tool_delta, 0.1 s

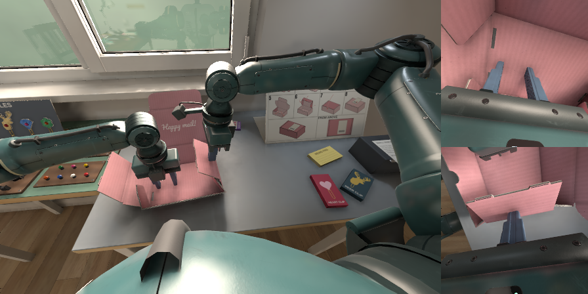R -24 328 295, -13 99 -2, -23 -1 97, 0. L -167 416 263, 0 100 1, 97 0 24, 39. Base. Head -15 45. Camera 430, 0 70 71, 100 0 0

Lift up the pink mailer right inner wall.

R484502467500498500500 L499501520500500500501 B500500500
